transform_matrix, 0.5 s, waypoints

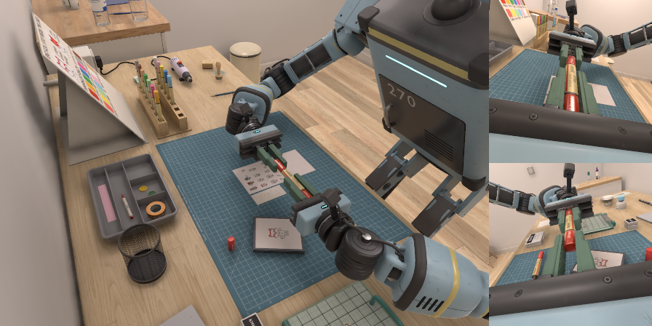R 491 -31 138, 0 100 0, 100 0 0, 15. L 490 34 139, 1 -100 -1, -100 -1 0, 15. Base. Camera 829 465 652, -34 -68 -65, -90 44 1
right matrix: 0.004 1.000 0.004 0.491 0.000 -0.004 1.000 -0.031 1.000 -0.004 0.000 0.138; gripper: 0.015
left matrix: 0.001 -1.000 0.013 0.490 -0.011 -0.013 -1.000 0.034 1.000 0.001 -0.011 0.139; gripper: 0.015
base: 0.000 0.000 0.000

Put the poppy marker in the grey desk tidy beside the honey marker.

right matrix: 0.005 1.000 0.000 0.488 -0.005 0.000 1.000 -0.033 1.000 -0.005 0.005 0.138; gripper: 0.000
left matrix: 0.005 -1.000 0.008 0.488 -0.008 -0.008 -1.000 0.036 1.000 0.005 -0.008 0.140; gripper: 0.000
